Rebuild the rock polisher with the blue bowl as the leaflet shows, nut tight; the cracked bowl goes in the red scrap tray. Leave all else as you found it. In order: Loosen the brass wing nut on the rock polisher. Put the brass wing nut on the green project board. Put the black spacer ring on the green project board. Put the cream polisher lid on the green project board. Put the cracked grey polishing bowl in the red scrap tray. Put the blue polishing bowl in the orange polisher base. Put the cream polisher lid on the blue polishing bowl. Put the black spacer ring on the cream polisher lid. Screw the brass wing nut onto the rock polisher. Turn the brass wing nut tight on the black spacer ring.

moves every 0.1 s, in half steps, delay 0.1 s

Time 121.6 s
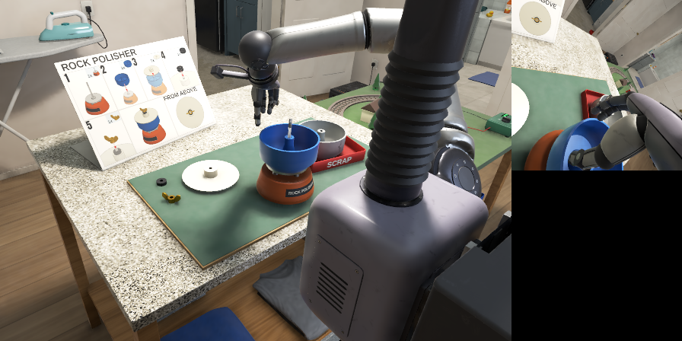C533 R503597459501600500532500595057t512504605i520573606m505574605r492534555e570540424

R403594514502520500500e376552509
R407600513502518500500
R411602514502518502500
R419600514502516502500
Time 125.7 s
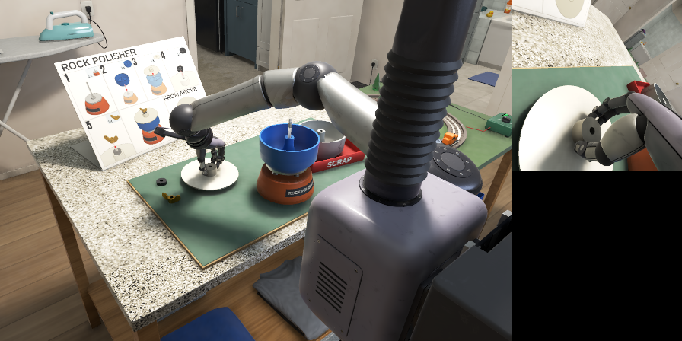C533 R473635465500600500552500586030t513517604i520559605m505559605r492534550e529565425

R524376493t501515497i499492498m500492497e541434500
R528364492t501517496m500491497r500501499e544430497
R530360492i499491498r500501499e545430491
R531358490e544434487
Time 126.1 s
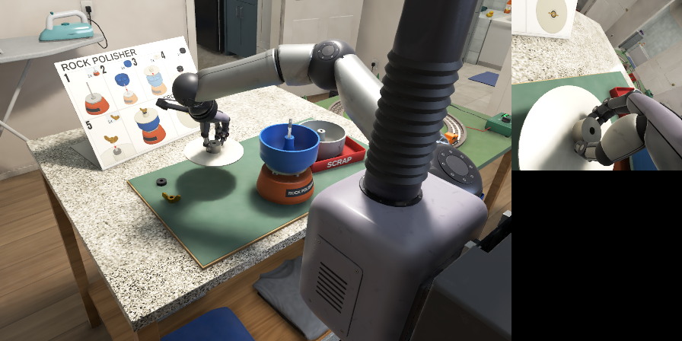C533 R477616464500600500552500586030t513517604i520559605m505559605r492535548e535555424

R543364489r500501499e554436487
R563372485e570436490
R586390481e591440493
R605408477e609448494
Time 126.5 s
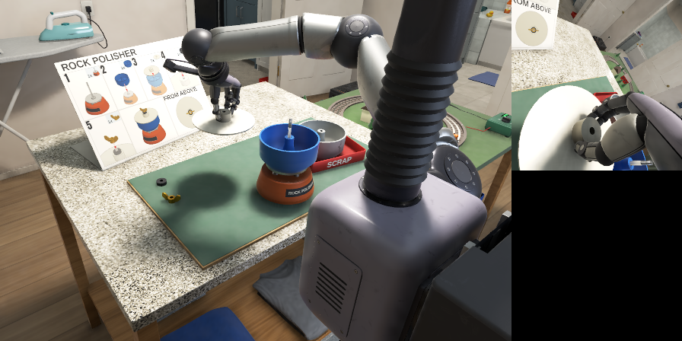C533 R485594462500600500552500586029t513517604i520558605m505559605r492536547e544544423

R620432472e624460495
R631454470e634476495
R633476471e636492496
R631490472e632508495
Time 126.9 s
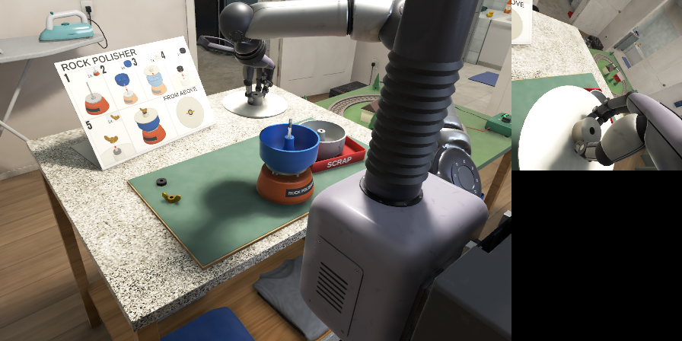C533 R505583458499600500552500586029t513517604i520558605m505559605r492536547e564536422

R607506476
R574522481
R539528488
R516520493
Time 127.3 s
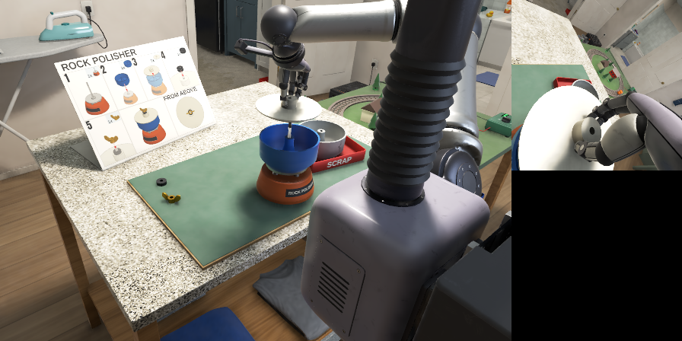C533 R521585455499600500551500586029t513517604i520558605m505559605r492536547e583538421

R505510497
hold
hold
hold
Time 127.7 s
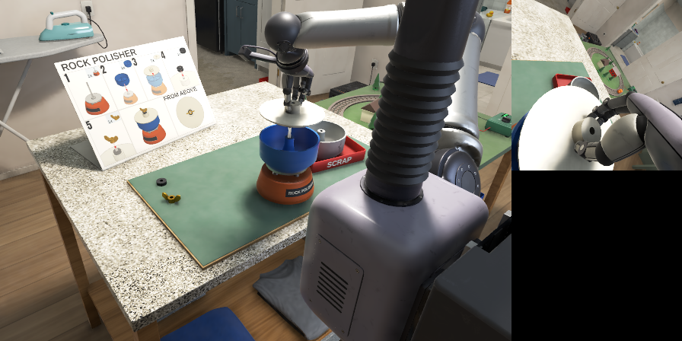C533 R523587455500600500552500586029t513517604i520558605m505559605r492536547e585539421

hold
hold
hold
R496500497
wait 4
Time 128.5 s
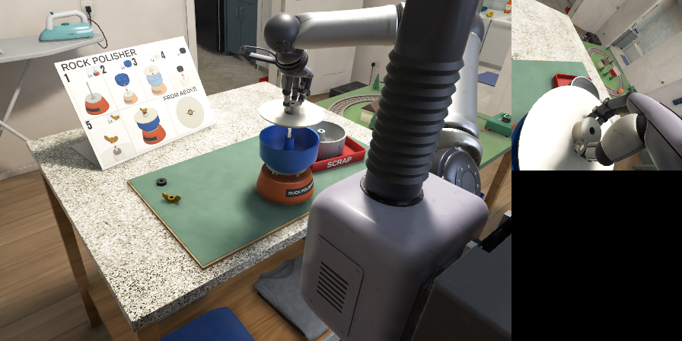C533 R522587455500600500552500586029t513517604i520558605m505559605r492536547e585539421

R500506498
R500514500
R500522500
R500526498
R500530498
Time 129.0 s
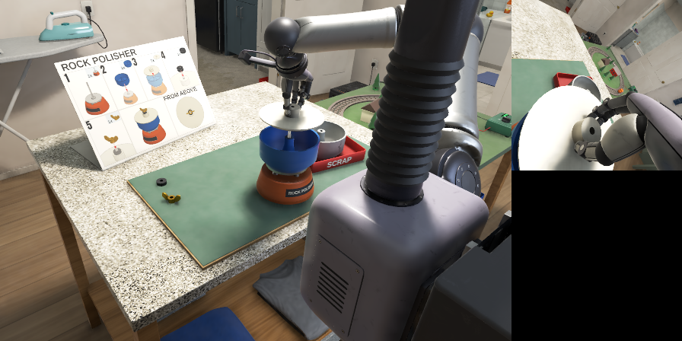C533 R523590455500600500552500586029t513517604i520558605m505559605r492536547e585539421

R498532498
R498536498
R498536498t502517496m499491497e498516512
R500536498
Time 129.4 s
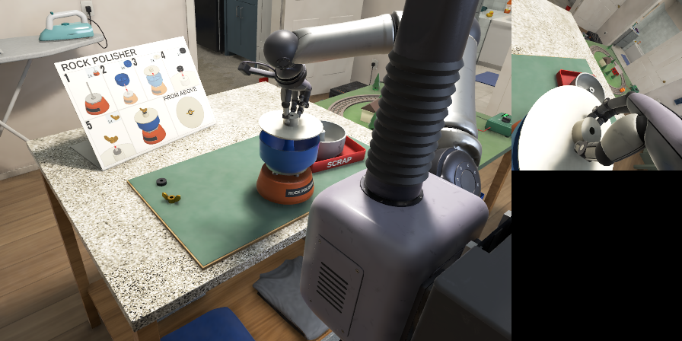C533 R523595455500600500552500586029t513517604i520558605m505559605r492536547e585541422

R500532498
R500528498
R500524498
R498516498
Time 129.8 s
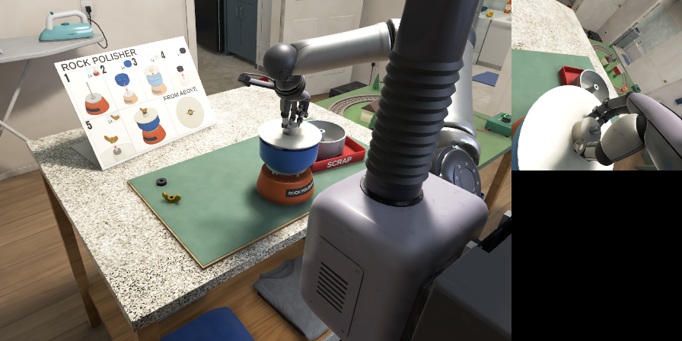C533 R523601455500600500552500586029t514516604i520558605m505558605r492536547e584543424

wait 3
Rt500513498i499494499m500494498
R500498498t500505499i500498499m500498499
R500496498t500499500i500501500m500501500
R500492498t500498500i500502500m500502500
